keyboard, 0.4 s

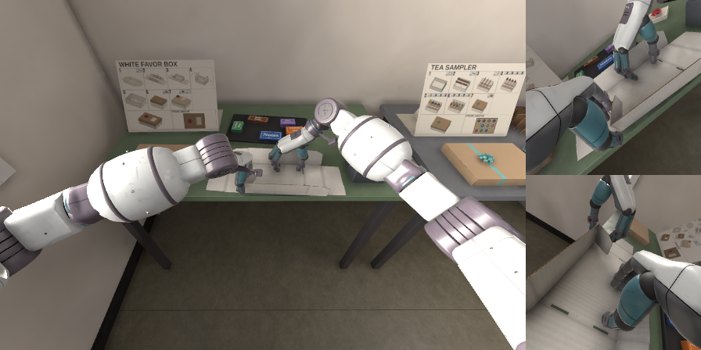R 97 582 588, 0 100 0, -100 0 5, 58, tips 22 19 153, 30 97 155, 6 97 154. L -65 557 483, 0 100 0, -18 0 -98, 33, tips 22 -30 153, 29 -84 155, 6 -85 155. Base. Head 0 47. Camera 1384, 0 73 68, 100 0 0

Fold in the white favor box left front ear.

R> x1 L> d13 f1 s4 x10 thumb 0 -5 0 middle 0 7 0
